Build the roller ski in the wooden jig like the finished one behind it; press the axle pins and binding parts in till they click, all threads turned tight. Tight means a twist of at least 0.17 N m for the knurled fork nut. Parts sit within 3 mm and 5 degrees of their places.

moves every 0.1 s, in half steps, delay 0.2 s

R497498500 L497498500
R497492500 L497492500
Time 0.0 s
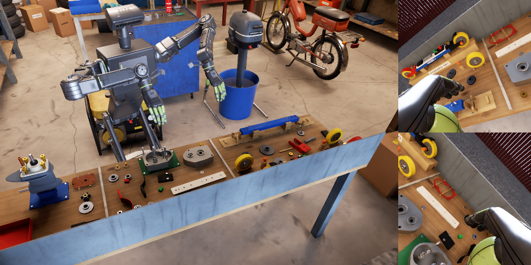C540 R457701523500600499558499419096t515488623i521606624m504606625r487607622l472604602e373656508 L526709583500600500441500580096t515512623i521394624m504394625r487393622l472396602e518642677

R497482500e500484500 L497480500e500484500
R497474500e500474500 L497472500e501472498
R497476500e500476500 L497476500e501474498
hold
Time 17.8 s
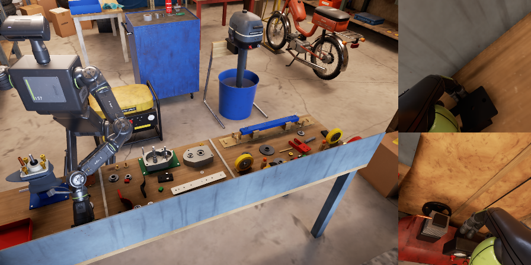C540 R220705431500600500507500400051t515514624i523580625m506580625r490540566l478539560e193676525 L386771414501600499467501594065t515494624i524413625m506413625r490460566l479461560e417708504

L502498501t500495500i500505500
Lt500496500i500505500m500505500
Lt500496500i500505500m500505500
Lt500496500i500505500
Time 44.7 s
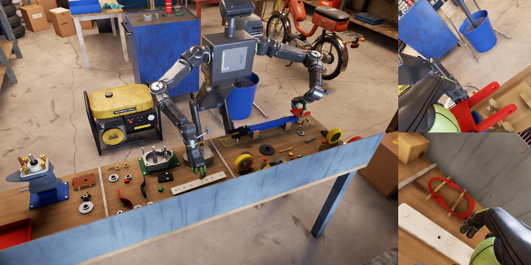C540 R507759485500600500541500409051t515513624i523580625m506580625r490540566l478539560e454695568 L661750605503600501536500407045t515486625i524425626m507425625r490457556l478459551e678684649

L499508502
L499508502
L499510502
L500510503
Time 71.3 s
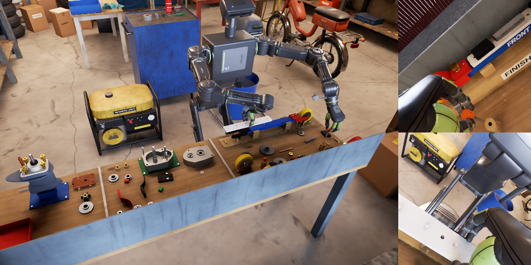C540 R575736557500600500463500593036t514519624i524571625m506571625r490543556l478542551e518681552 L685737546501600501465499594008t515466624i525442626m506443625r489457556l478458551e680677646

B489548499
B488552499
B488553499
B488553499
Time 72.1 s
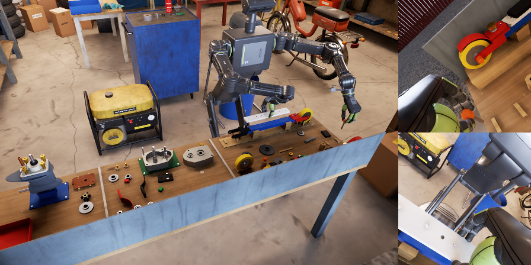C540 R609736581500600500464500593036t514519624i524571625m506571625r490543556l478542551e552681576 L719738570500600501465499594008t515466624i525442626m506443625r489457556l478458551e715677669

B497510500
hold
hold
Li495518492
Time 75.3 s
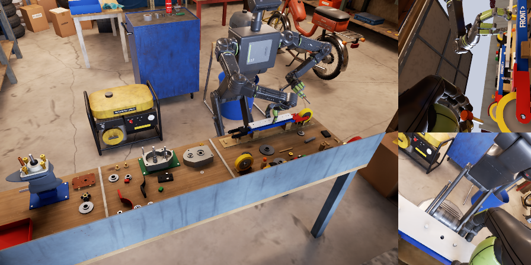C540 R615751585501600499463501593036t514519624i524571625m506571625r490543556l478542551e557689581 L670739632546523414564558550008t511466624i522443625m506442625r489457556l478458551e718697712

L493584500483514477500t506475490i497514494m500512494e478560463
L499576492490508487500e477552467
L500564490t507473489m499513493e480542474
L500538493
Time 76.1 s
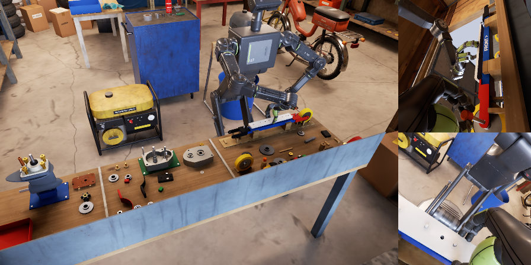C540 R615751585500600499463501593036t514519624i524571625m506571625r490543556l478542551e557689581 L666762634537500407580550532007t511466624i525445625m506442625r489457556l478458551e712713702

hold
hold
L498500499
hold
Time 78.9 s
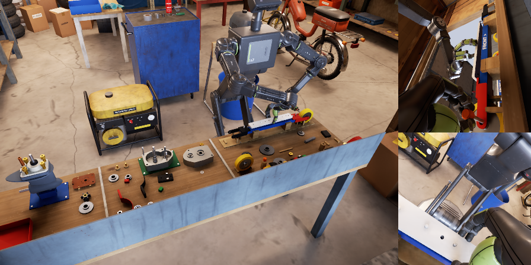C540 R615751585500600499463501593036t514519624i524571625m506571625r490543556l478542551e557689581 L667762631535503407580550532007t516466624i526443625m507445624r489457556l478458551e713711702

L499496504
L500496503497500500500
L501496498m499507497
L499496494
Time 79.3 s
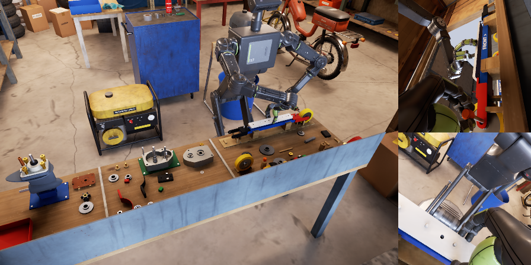C540 R615751585500600499463501593036t515519625i524571625m506571625r490543556l478542551e557689581 L668762631536503407580550532007t516466624i526443625m507444625r489457556l478458551e713711702

L500498493
L500498493
L502498491
L500498493
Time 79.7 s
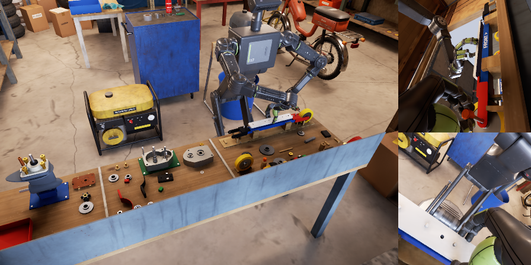C540 R615751585500600499463501593036t515519625i524571625m506571625r490543556l478542551e557689581 L668762630535502407580551532007t515466624i526443625m506444625r489457556l478458551e713711702

L500498497
hold
hold
hold
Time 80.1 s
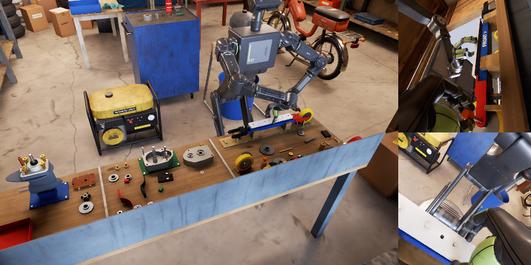C540 R615751585500600499463501593036t515519625i524571625m506571625r490543556l478542551e557689581 L669762628535502407580550532007t515466624i526443625m506444625r489457556l478458551e713711701

L500498497
L502498494500502500500
L503498492
L505498491500502500500
L505496491501504498500
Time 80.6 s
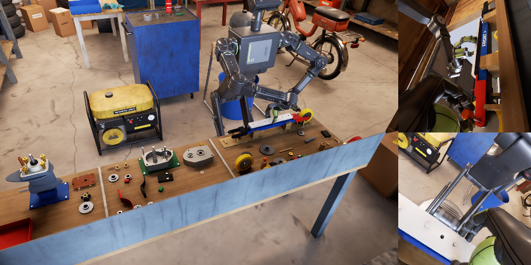C540 R615751585500600499463501593036t515519625i524571625m506571625r490543556l478542551e557689581 L669762627535502406581551531007t515466624i526443625m506444625r489457556l478458551e713711701

L505496491t506473488m500508496
L503498492500504500500
L503498490
Rt501522494 L504498488498502499500
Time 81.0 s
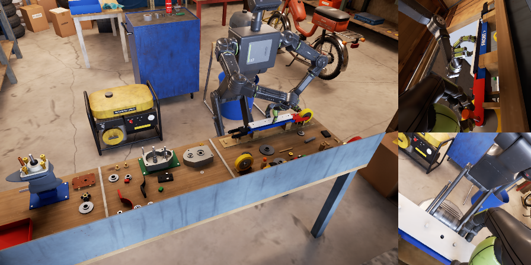C540 R615751585500600499463501593036t515519625i524571625m506571625r490543556l478542551e557689581 L670762626532502405582550529007t515466624i526443625m506445624r489457556l478458551e714710700

L505496484
L505496481
L503498482
L505498484
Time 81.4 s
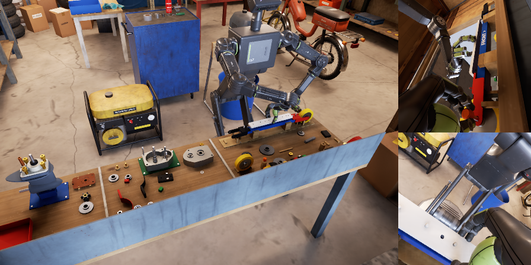C540 R615751585501600499463501593036t515520624i524571625m506571625r490543556l478542551e557689581 L671762624531502405582550528007t516466624i526443625m506445624r489457556l478458551e714709699

L506496479
L506496476
L508498473m500506498
L509498469t503473488i495514494m499510495
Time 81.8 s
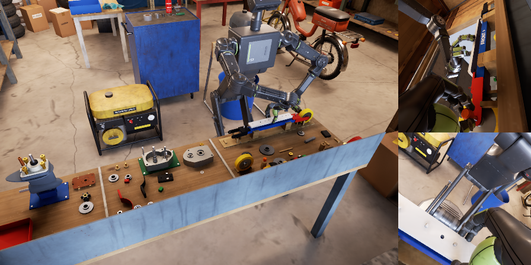C540 R615751585501600499463501593036t515520624i524571625m506571625r490543556l478542551e558689581 L671762623531502405582550528007t515466624i526443625m506445624r489457556l478458551e714710699

L498498499500500500500
hold
hold
hold
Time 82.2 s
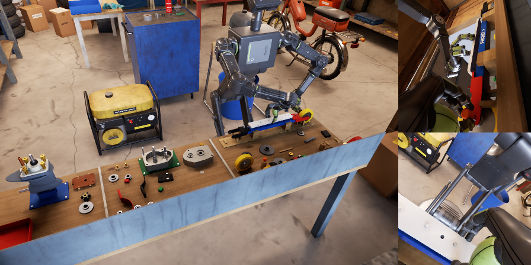C540 R615751585500600499463501593036t515520624i524571625m506571625r490543556l478542551e557689581 L671762622530502405582550527007t515465623i524442626m504445624r489457556l478458551e714709699

hold
Lt503474490i496516494
L499496502500498500500t502484495i498510497m501507497
Lt500497499i500502499m500501499
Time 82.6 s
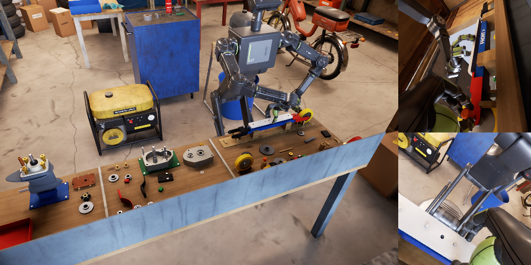C540 R615751585500600499463501593036t515520624i524571625m506571625r490543556l478542551e557689581 L671762622530502405582550527007t515465623i524441626m504445624r489457556l478458551e714709699

Lt500502500i500499500m500498500
Lt500504500i499496500m499496500
Lt500508499i500492499m500492500r500501501l500501501
Lt500511500i500489499m501487501r501503503l500500503
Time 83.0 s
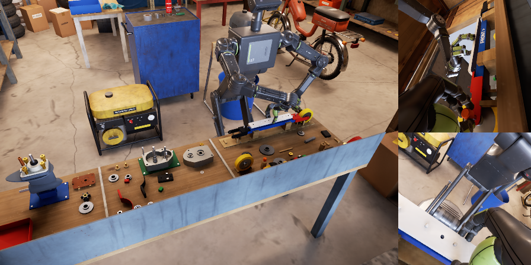C540 R615751585500600499463501593036t515520624i524571625m506571625r490543556l478542551e557689581 L672762622531502405582550528012t515467624i525439626m504442624r489457556l478458551e714709699

Lt500507500i499492499m502490500r500502506l500501503
Lt500503501i499497500m502495501l501502504
Lr500500503l501502505
Lr500500502l500500503
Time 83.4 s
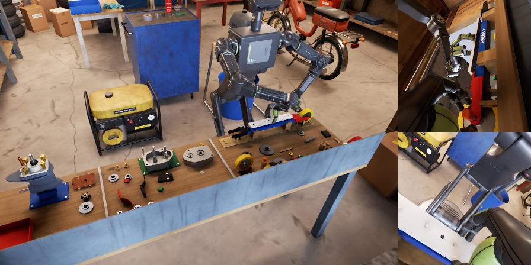C540 R615751585500600499463501593036t515520624i524571625m506571625r490543556l478542551e557689581 L672761623531502405582550528031t515476624i524429625m506431625r490460561l478460554e714709699

Lr500500502l500500503
Lr500500502
L495498506r500500502
L491498518r500500502l501500501
L489498527r500500502
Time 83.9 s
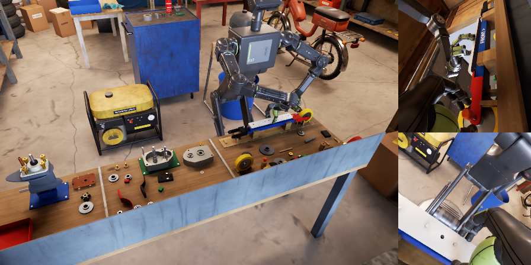C540 R615751585500600499463501593036t515520624i524571625m506571625r490543556l478542551e557689581 L672762623531502405582550528030t515476624i524430625m506431625r490460564l478461559e714710700

L489498527
L485494519
L478488506
L472484494
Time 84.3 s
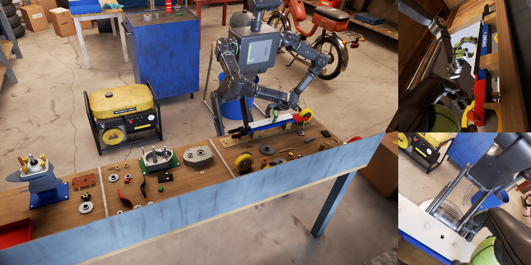C540 R615751585500600499463501593036t515520624i524571625m506571625r490543556l478542551e557689581 L670762628531502405582550528030t515476624i524430625m506431625r490460566l479461559e714710702

L473484489
L480488490
L492492491
L499496492
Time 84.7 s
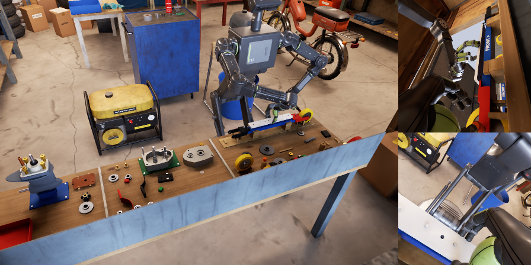C540 R615751585500600499463501593036t515520624i524571625m506571625r490543556l478542551e557689581 L665759626531502405582550528030t515476624i524430625m506431625r490460566l479461559e713710701

hold
hold
hold
L500498497
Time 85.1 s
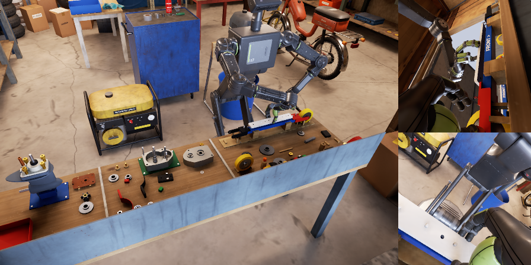C540 R615751585500600499463501593036t515520624i524571625m506571625r490543556l478542551e557689581 L665759625531502405582550528030t515476624i524430625m506431625r490460566l479461559e713710701

L502498491
L503498487
L505496481
L507496478
Rt501521495 L510496475
L507496475t501501501
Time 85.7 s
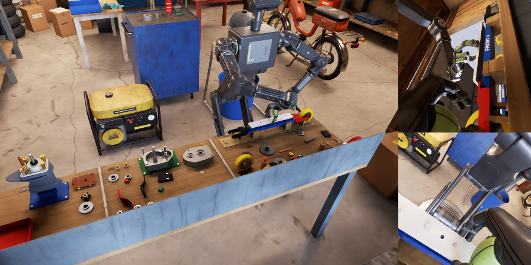C540 R615751585501600499463501593036t515520624i524571625m506571625r490543556l478542551e558689581 L665759624532503405582550529029t514475624i524430625m506431625r490460566l479461559e713710700

L507496475
L508496476
L508496476
L508496476t502501500
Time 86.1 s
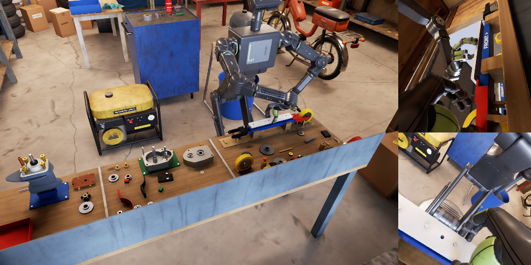C540 R615751585501600499463501593036t515520624i524571625m506571625r490543556l478542551e558689581 L666759621532503405582550529030t514476624i524430625m506431625r490460566l479461559e713710699

L507496475
L509494472
L509494469
L509494469496502499500
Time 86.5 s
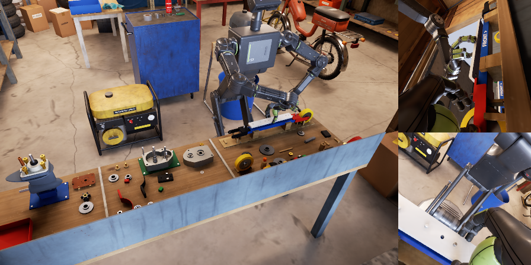C540 R615751586501600499463501593036t515520624i524571625m506571625r490543556l478542551e558689581 L666759620532503405582550529029t514475624i524430625m506431625r490460566l479461559e713710699

Lt503502502
hold
hold
L506496482496500499500t504502502
L502496494
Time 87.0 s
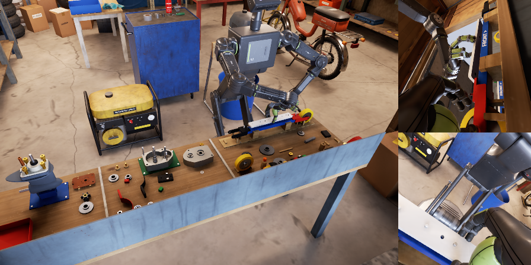C540 R614750586501600499463501593036t515520624i524571625m506571625r490543556l478542551e558689581 L666759620532504405581550530029t514475624i524430625m506431625r490460566l479461559e713710699

L498498503498502499500
L498502509500500500500
L518512509496500499500
L536520505491500495500t500500499
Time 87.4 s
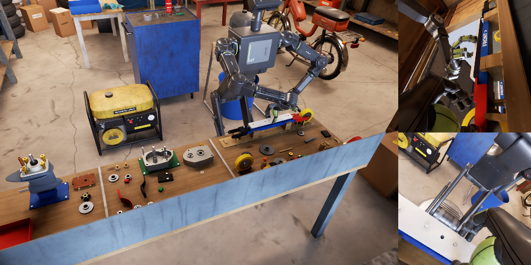C540 R615751584500600499463501593036t515520624i524571625m506571625r490543556l478542551e557689581 L666759621533504406581550531031t517477626i524430625m506431625r490460566l479461559e713711699

L531514496492500497500t498499499
L514504488
L504498485t498499499
L500498490
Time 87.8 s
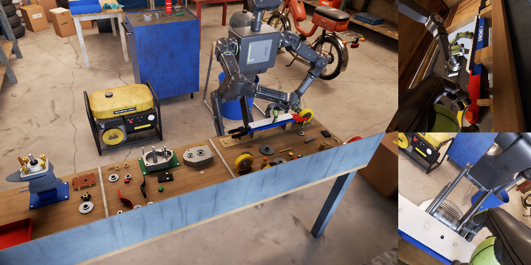C540 R615751585500600499463501593036t515520624i524571625m506571625r490543556l478542551e557689581 L673762620533499406582550528030t516476625i524430625m506431625r490460566l479461559e713712699

L498498496
hold
Lt500496500i500505500m500505500
hold
Li500505500m500505500
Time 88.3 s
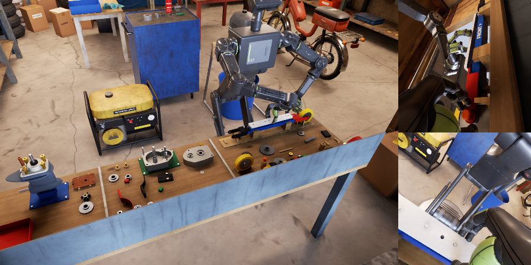C540 R615751585500600499463501593036t515520624i524571625m506571625r490543556l478542551e557689581 L673762619534499406582550529029t515475624i524430625m506431625r490460566l479461559e713712698

Lt500496500i500505500m500505500
Li500505500m500505500
Lt499497500i500505500m500505500
Lt499496500i500505500m500501500
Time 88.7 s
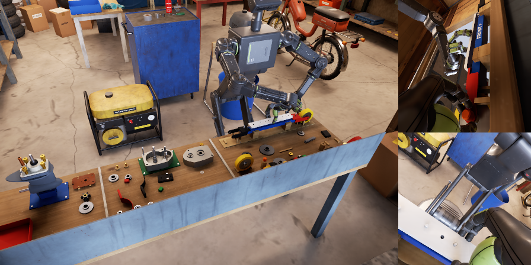C540 R615751585500600499463501593036t515520624i524571625m506571625r490543556l478542551e557689581 L673762619534499406582550529018t516471624i524437625m506438626r490460566l479461559e713712698

Li500505500
Lt500496500i500501500
Lt501494499i499503499m500506498
Lt501489496i498506497m500509496r500500497l500500497
